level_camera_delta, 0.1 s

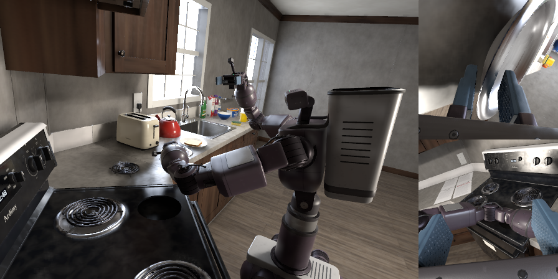R 97 69 1256, -48 7 -88, -87 14 48, 94. L -139 530 1296, 4 60 80, 3 -80 60, 28. Camera 1475, 3 30 95, 99 -11 0

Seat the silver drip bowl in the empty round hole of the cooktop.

R500500500 L500502503500500500500
